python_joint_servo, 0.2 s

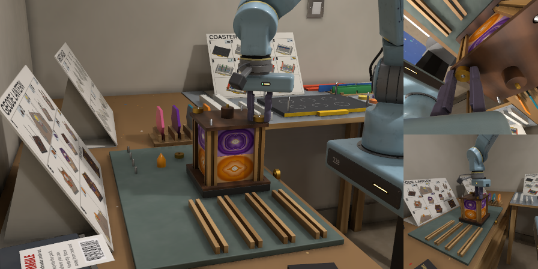R joints -46 26 -46 120 12 53 89, 466 67 179, 0 0 -100, 87 -50 0, 22. Torso joints 529. Base. Camera 806 905 406, -25 -92 -29, -97 26 0
arm.servo_j([-0.803, 0.448, -0.811, 2.089, 0.213, 0.922, 1.560])
arm.gripper.move(0.022)
torso.move(0.529)
base.move(0.000, 0.000, 0.000)

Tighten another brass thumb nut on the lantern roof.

arm.servo_j([-0.829, 0.464, -0.855, 2.092, 0.244, 0.932, 1.675])
arm.gripper.move(0.000)
